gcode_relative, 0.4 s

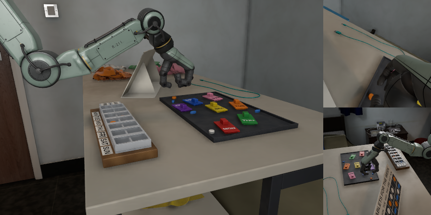R 675 77 47, -11 20 -97, 99 13 -8, 12, tips 22 34 129, 23 79 130, 8 52 90, -13 48 80. Base. Camera 448 -745 230, 20 94 -29, 98 -22 -3

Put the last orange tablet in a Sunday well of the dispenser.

G91 G1 X0.8 Y1.5 Z-30.0 A-0.3 B0.4 C-0.5 S12.7
